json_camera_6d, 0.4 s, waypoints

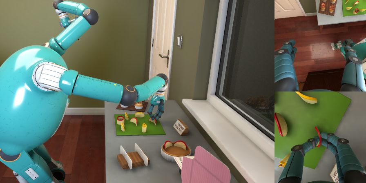R 99 148 1517, -13 90 42, 84 -12 53, 1, tips 0 -10 146, 12 9 147, -12 8 147. L -420 -340 1731, 33 90 28, -3 30 -95, 126, tips 0 75 145, 12 -74 147, -12 -74 147. Base. Camera 634, 5 -95 -30
{"right": {"position": [0.099, 0.148, 1.517], "rotation": [-0.529, -0.422, 0.736, 0.838, -0.124, 0.531], "gripper": 0.001, "thumb": [0.000, -0.010, 0.146], "index": [0.012, 0.009, 0.147], "middle": [-0.012, 0.008, 0.147]}, "left": {"position": [-0.420, -0.340, 1.731], "rotation": [0.944, -0.302, -0.130, -0.035, 0.303, -0.952], "gripper": 0.126, "thumb": [0.000, 0.075, 0.145], "index": [0.012, -0.074, 0.147], "middle": [-0.012, -0.074, 0.147]}, "base": [0.000, 0.000, 0.000]}

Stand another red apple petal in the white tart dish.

{"right": {"position": [0.099, 0.145, 1.514], "rotation": [-0.529, -0.422, 0.736, 0.838, -0.124, 0.531], "gripper": 0.000, "thumb": [0.000, -0.009, 0.146], "index": [0.012, 0.008, 0.147], "middle": [-0.012, 0.008, 0.147]}, "left": {"position": [-0.421, -0.340, 1.731], "rotation": [0.944, -0.302, -0.130, -0.035, 0.303, -0.952], "gripper": 0.126, "thumb": [0.000, 0.075, 0.145], "index": [0.012, -0.074, 0.147], "middle": [-0.012, -0.074, 0.147]}, "base": [0.000, 0.000, 0.000]}
